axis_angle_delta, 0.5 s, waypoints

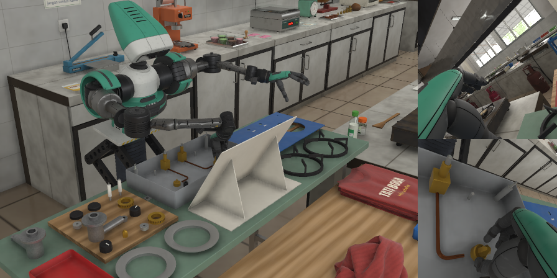R 480 26 41, 0 1 -100, -82 58 1, 15, tips 15 26 125, 15 68 126, 6 44 74, -10 40 66, -21 39 60. L 556 495 223, 64 30 -71, -64 -30 -71, 96, tips 15 12 123, 21 -106 124, 4 -106 125, -13 -107 122, -28 -104 102. Base. Camera 1584 -1305 872, -60 70 -40, 76 65 0

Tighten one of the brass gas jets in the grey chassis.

right position: -0.1 0.0 0.1; rotation: -0.01 -0.01 1.00 56.7; gripper: 1.5; thumb: 0.0 0.0 0.0; index: 0.0 0.0 0.0; middle: 0.0 0.0 0.0; ring: 0.0 0.0 0.0; little: 0.1 0.0 -0.1
left position: 0.0 0.0 0.0; rotation: 0.08 -0.03 -1.00 0.4; index: 0.0 0.0 0.0; middle: 0.0 0.0 0.0
base: -0.1 -0.1 0.0
